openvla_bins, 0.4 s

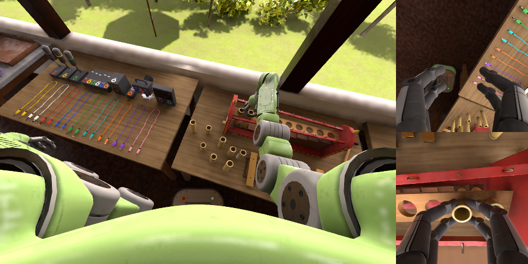R 331 -119 893, 0 46 89, -95 -28 15, 13, tips 19 -14 146, 18 15 146, -18 15 146, -18 -15 146. L -599 99 554, 0 45 89, -15 -88 45, 64, tips 18 40 147, 18 -39 146, -18 -39 146, -18 40 146. Base. Head 0 63. Camera 926, 0 -45 -89

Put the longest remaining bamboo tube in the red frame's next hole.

128 128 128 128 128 128 39 129 119 131 127 141 132 127 141 132 127 115 132 128 128 128 128 128 128 130 128 128 128 128 128 128 128 128 128 128 128 128 128 128 128 128 128
